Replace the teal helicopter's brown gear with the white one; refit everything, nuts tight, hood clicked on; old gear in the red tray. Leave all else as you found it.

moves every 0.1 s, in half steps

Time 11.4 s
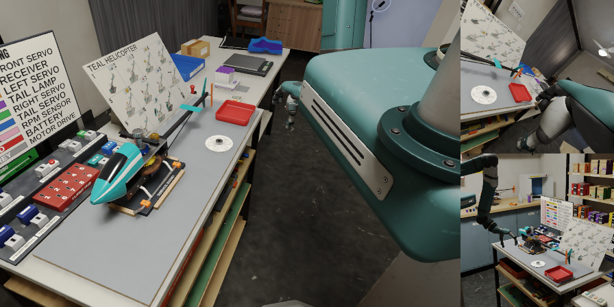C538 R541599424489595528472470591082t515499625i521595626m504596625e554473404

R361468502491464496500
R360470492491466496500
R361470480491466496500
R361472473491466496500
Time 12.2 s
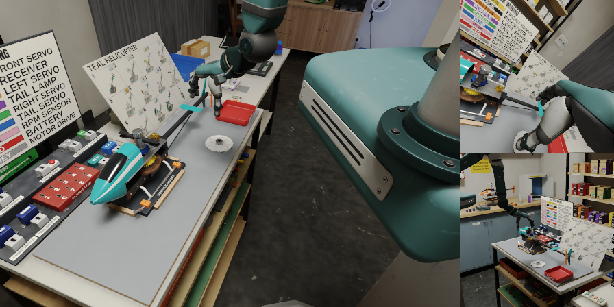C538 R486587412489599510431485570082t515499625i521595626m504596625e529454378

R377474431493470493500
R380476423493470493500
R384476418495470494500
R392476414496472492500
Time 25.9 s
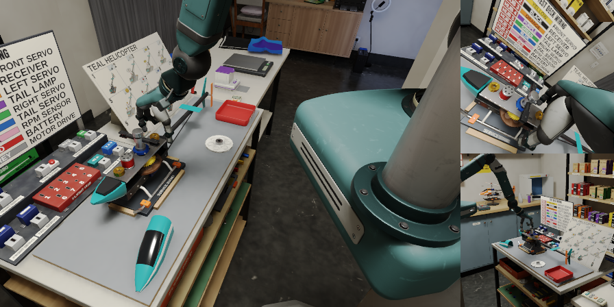C538 R458601395500600500415500552048t515503625i514588626m506544574e518469363

R478500490500496500500i501504499
R477500480500494500500i502504500
R485500480
Ri504498501
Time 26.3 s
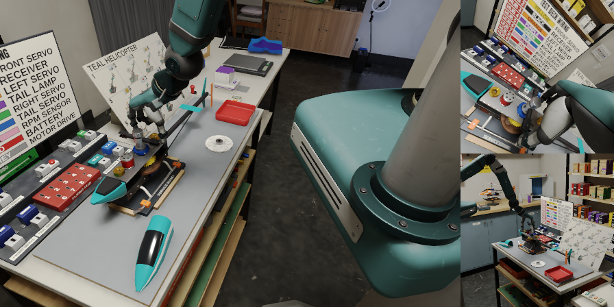C538 R455601394500600500414500550052t515503625i513597624m506544574e516470362

Ri504494502
Ri504492502
Ri503490502
R500500490i502489502
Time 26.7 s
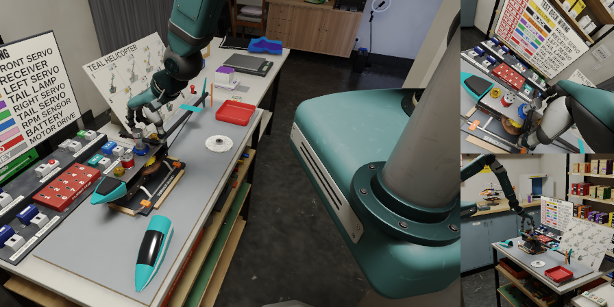C538 R454601393500600500413500550053t515503625i515598625m506544574e516470362

R498500482500496500500i502487501
R497500472500494500500i502486501
R504500469i501485501
R512500472499496497500i500485501
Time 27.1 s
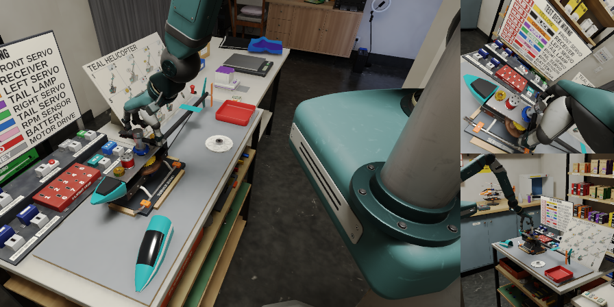C538 R453601390499600500412499548051t515503625i518593625m506544574e515469360

R518500484i499487501
R522500496500500500500
R522500507500504500500i499505500
R520500513500506500500i499509499
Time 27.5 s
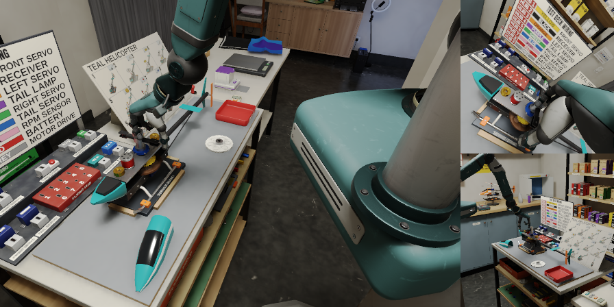C538 R457601388500600500412500548045t515503625i517581626m506544574e516468360

R516500523500506500500i498509499
R512500532500506500500i498509499
R502500536500506500500i497511499
R493500532i497513499
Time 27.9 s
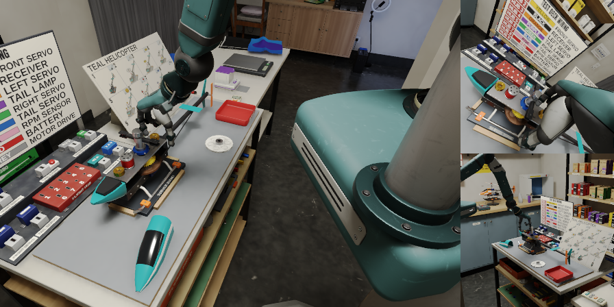C538 R460601393500600500414500551046t515503625i515583626m506544574e518468363

R484500520i498513499
R478500504i500511499
R478500490500496500500i501501500
R479500481500494500500i502497500
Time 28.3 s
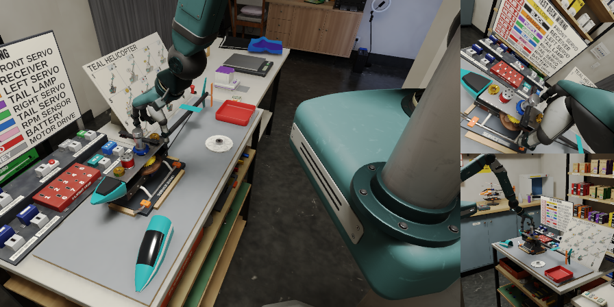C538 R456601395500600500414500551053t515503625i513597624m506544574e517469363

R484500474500494500500i502494501
R490500469500494500500i503492501
R500498468500494500500i503490502
R509500472i503488502
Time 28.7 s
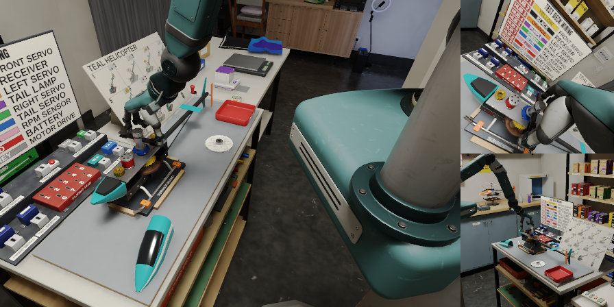C538 R453601390500600500412500548053t515503625i515598624m506544574e516469361

R517500482i501488501
R522500493i500489501
R523500506500504500500i499493500
R523500516500506500500i498497500
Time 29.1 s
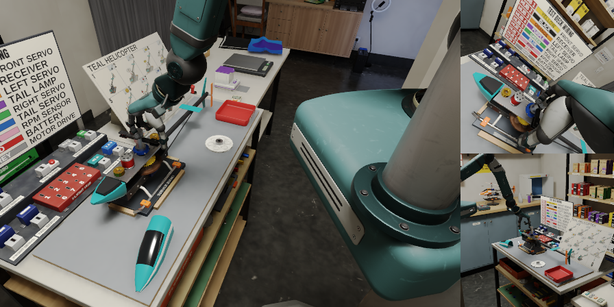C538 R457601388500600500412500548047t515503625i518586626m506544574e516468360

R520500528500506500500i498499500
R514500536500508500500i497503500
R505500535i497506500
R495500528500504500500i497509500
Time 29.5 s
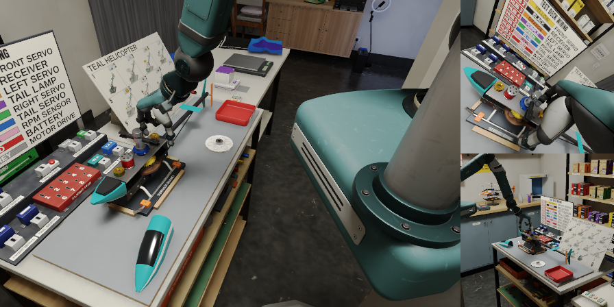C538 R460601393500600500414500551045t515503625i515582626m506544574e518468363

R486500517i498509499
R479500505500500500500i500509499
R478500493500496500500
R477500480500494500500i502504500
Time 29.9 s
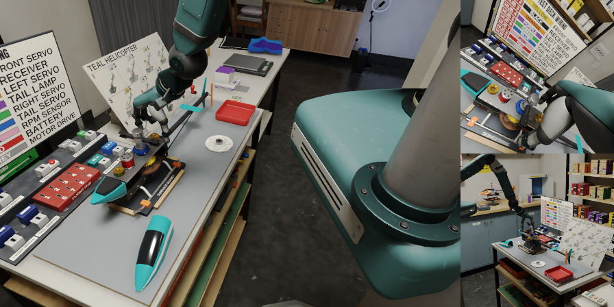C538 R456601395500600500414500551050t515503625i512592625m506544574e517469363

R481500470500492500500
R488500465500492500500i504497501
R498500467i504493501
R509500472500496500500i503490502
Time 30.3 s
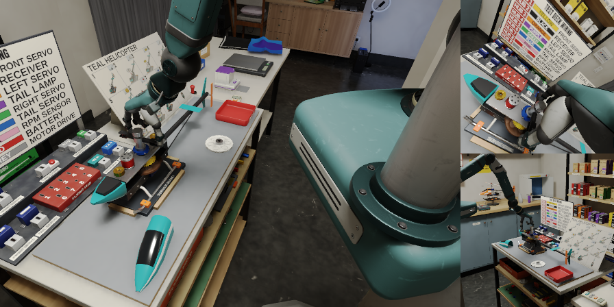C538 R453601390500600500412500548053t515503625i515599624m506544574e516469361

R517500482i502489501
R522500493500500500500i500489501
R523500506500504500500i499492501
R523500516498506499500
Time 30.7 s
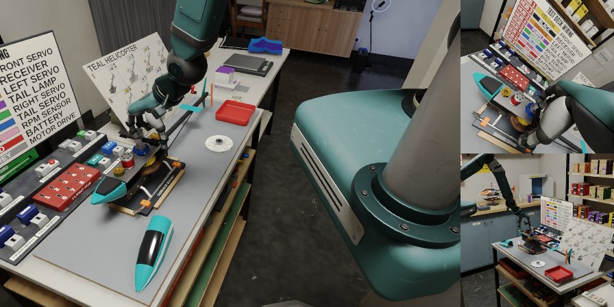C538 R457601388500600500412499547048t515503625i519588626m506544574e516468360

R520500528498508499500i498497500
R517502538500508500500i498501500
R507502539500506500500i497505499
R494502530500504500500i497509499
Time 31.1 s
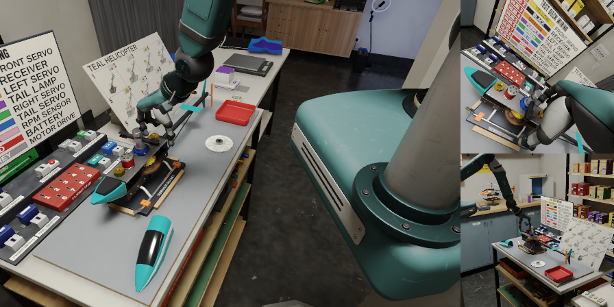C538 R460601393500600500414500551044t515503625i517581626m506544574e518468363

R485500519i496510499
R479500505500500500500i497511499
R477500491500496500500i499510499
R478500483500494500500i501506499
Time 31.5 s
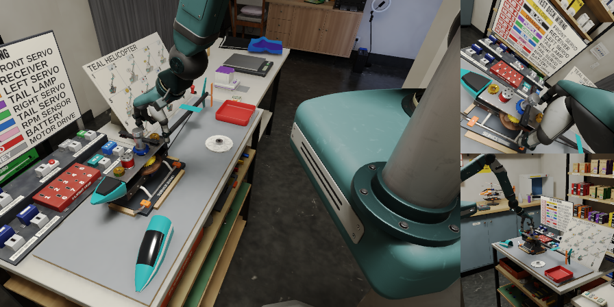C538 R456601395500600500414500551050t515503625i512592625m506544574e517469363

R484500482
Ri504499501
Ri504496502
Ri504493502
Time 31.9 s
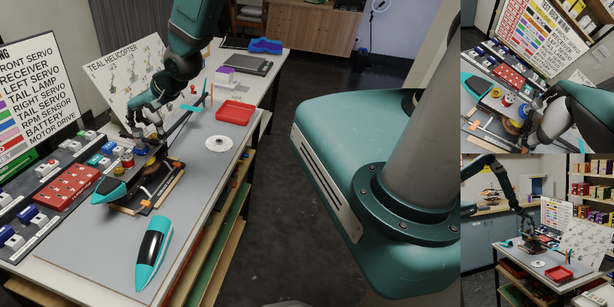C538 R454601393500600500413500550053t515503625i513599624m506544574e516470362

Ri503491502
Ri503489502
R502500494i502488502
Ri502487502
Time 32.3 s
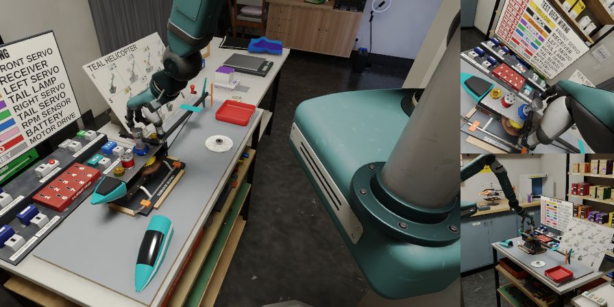C538 R454601393499600500413499550053t515503625i515597625m506544574e516470362

Ri501486501
Ri501486501
Ri501485501
R505500486501498498500i501484501
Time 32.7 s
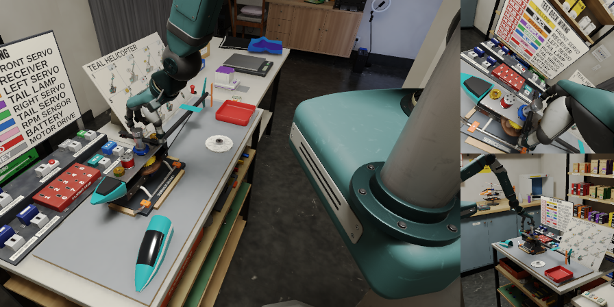C538 R453601393499600500413499550052t515503625i515595625m506544574e516470362

R502500475501494498500i501484501
R504502469i502483501
R511502469498496499500i501482501
R519500479i500483501
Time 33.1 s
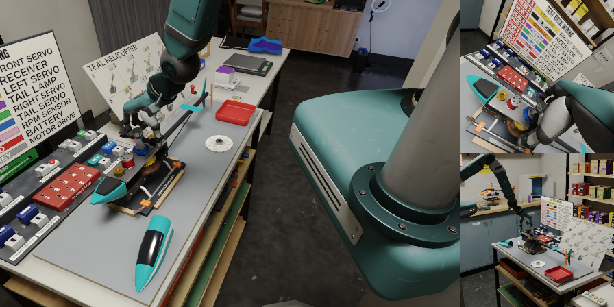C538 R453601388500600500412500547047t515503625i518587626m506544574e515469360

R524500492
R521500505500502500500i499506500
R519500511500504500500i498512500
R518498520500506500500i499511499
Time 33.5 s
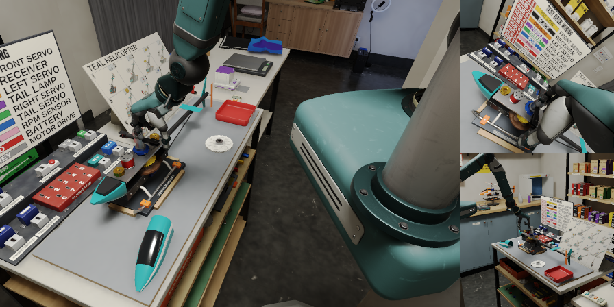C538 R458601388500600500412500548045t515503625i517582626m506544574e517468360

R516498530500508500500i499509499
R507500536i498509499
R496500534500506500500i498511499
R487500523i498512498
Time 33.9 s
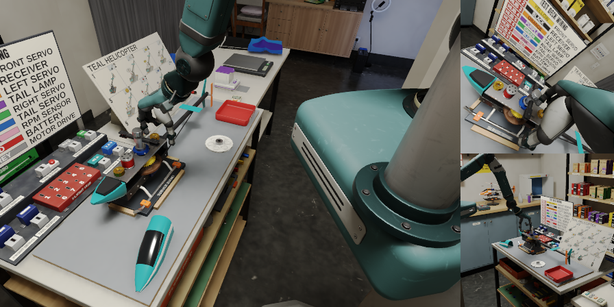C538 R460601394500600500414500552047t515503625i515585626m506544574e518468363

R479500510500500500500i499511498
R478500497500496500500i500507499
R477500484500494500500
R481500475500494500500i501500501
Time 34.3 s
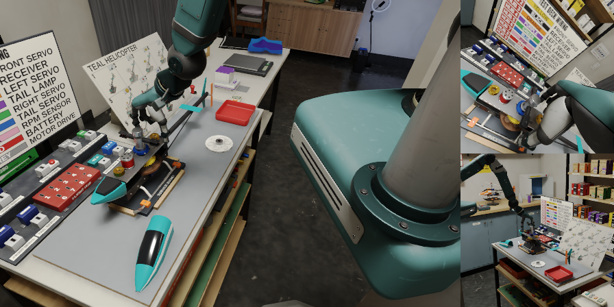C538 R456601394500600500414500551053t515503625i513598624m506544574e517469363

R487500469500494500500i502496501
R494500469500494500500i503492502
R505500472i503490502
R515500479i502488502
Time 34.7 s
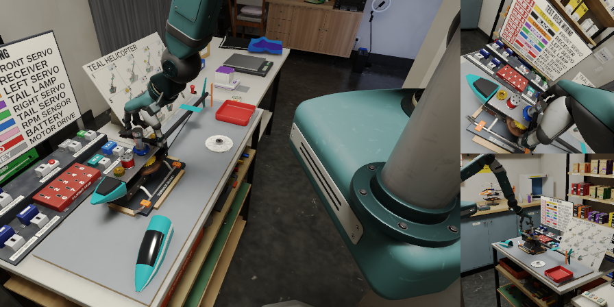C538 R454601389500600500412500548053t515503625i516598624m506544574e516469360

R520500489i500488501
R523500501i499489501
R525502512500504500500i499492500
R522500525500506500500
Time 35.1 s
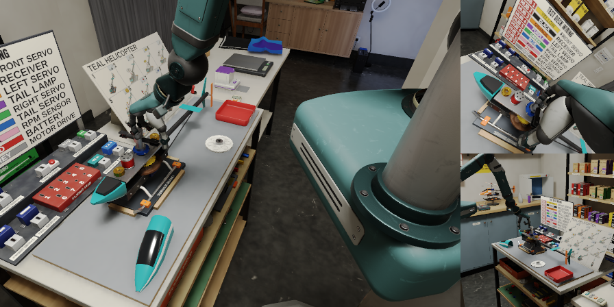C538 R457601388500600500412500548047t515503625i518586626m506544574e516468360

R518500534500508500500i498499500
R509500537500508500500i497504500
R499500533i496507500
R489500524i497510500
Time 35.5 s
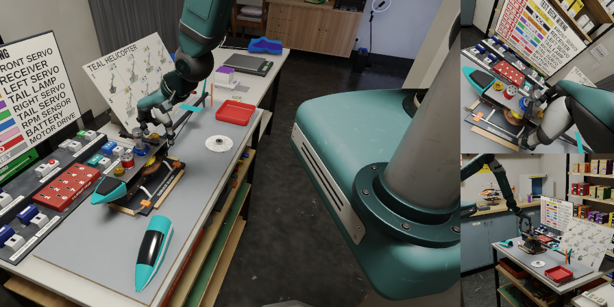C538 R460601394500600500414500551045t515503625i515581626m506544574e518468363

R482500512i498511499
R479502498498498499500i500509499
R477500484500496500500
R478500475500494500500i502505499
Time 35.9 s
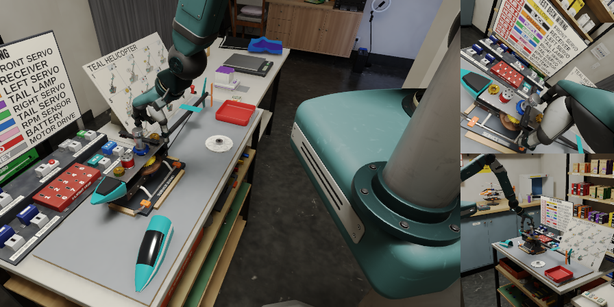C538 R456601395500600500414500551051t515503625i511594624m506544574e517469363

R484500467500492500500i504500500
R495500465i505495501
R506500470500494500500i503491502
R514500483i501491502
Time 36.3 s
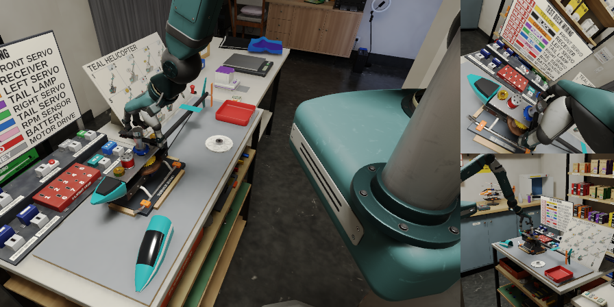C538 R454601388500600500412500547052t515503625i517596624m506544574e515469360

R519500494500500500500i499492501
R521500502
R521500512498504499500i498497500
R520500523498508499500
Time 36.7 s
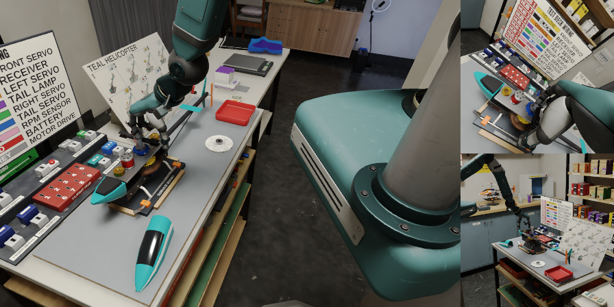C538 R458601388500600500412500548047t515503625i517586626m506544574e517468360

R515500535500508500500i497502500
R507502536500508500500i498506500
R497502532i498509500
R480500525i499509499
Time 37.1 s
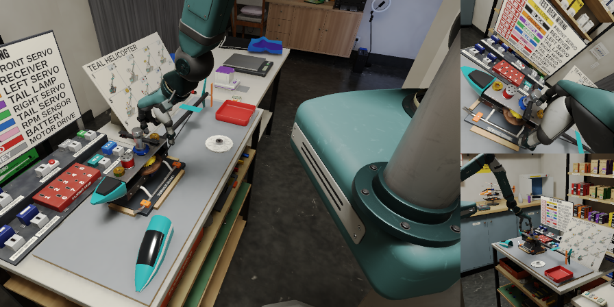C538 R460601394500600500414500552047t515503625i514586626m506544574e518468363

R460500519i500507499
R448500513500496500500
R446500509i501500500
R456498504500496500500i501498500
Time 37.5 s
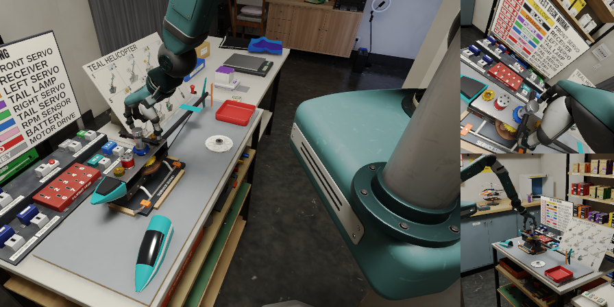C538 R450601397500600500414500550050t515503625i514593625m506544574e515472363

R478500500
hold
hold
Ri500499500
